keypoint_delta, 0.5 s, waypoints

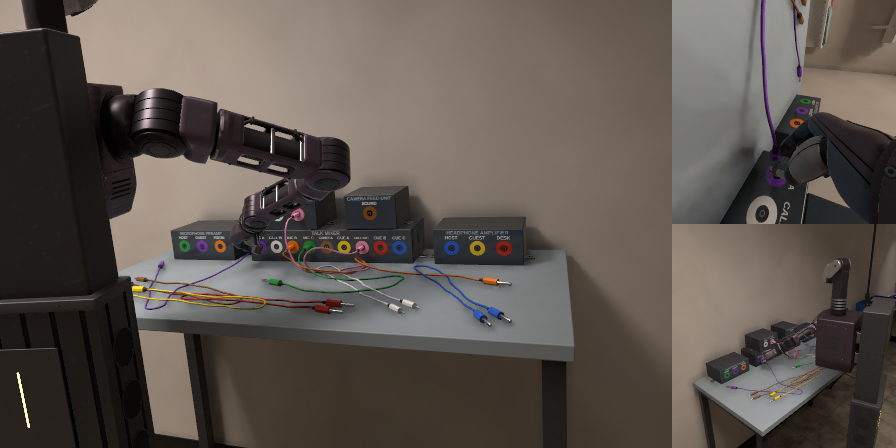R -240 318 1399, 27 63 73, -94 0 34, 2, tips 15 29 104, 15 50 105, 6 38 53, -8 35 47, -18 35 43. Base. Camera 363, -2 19 98, 100 8 0

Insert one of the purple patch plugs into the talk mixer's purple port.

R503500506497499502505499499t500506498i500493498m500500500r500499501l500500500 B500500500
